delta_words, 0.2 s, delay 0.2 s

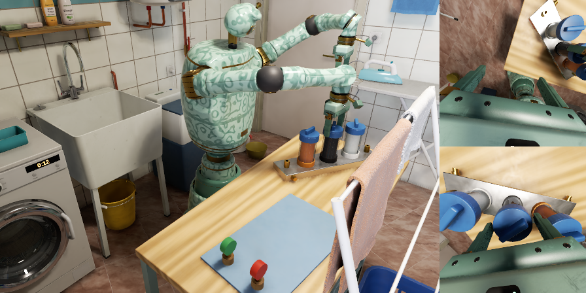R 437 528 1109, -1 100 0, -73 0 -69, 86. L 522 371 1353, 0 100 0, -58 0 -82, 110. Base. Camera 1539, 0 47 88, 100 1 0

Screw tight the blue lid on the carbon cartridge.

R near 1 close 21 L right 0 B500500500
